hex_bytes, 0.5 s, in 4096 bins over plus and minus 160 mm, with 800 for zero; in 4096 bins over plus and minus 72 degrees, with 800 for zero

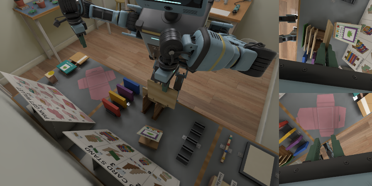R -330 486 730, 0 100 0, -53 0 85, 28. L 93 482 394, 3 100 -2, -55 0 -84, 4. Base. Camera 785, -2 79 61, 100 3 0

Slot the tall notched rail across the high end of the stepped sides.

800800800800800800BEA5117278F07FD809835FFC800800800
